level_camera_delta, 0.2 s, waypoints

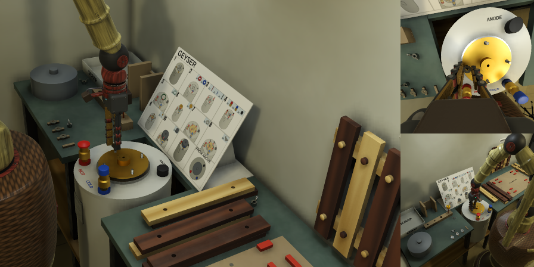R -191 906 1355, 0 100 0, 43 0 -90, 20. Base. Camera 986, 4 54 84, 100 -7 0

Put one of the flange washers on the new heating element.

R499502499500500500497 B500500500
